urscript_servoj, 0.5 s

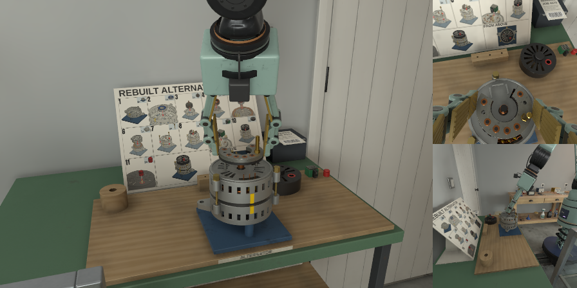R joints -25 38 102 -47 28 85, 880 275 213, 45 -16 -88, -34 -94 0, 92. Torso joints 147. Camera 245 492 470, 90 -23 -36, -26 -97 -2
servoj([-0.4407, 0.6622, 1.7757, -0.8200, 0.4810, 1.4853])
rq_move(121)
set_torso([0.147])

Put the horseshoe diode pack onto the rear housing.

servoj([-0.4401, 0.6832, 1.7873, -0.8651, 0.4572, 1.5358])
rq_move(135)
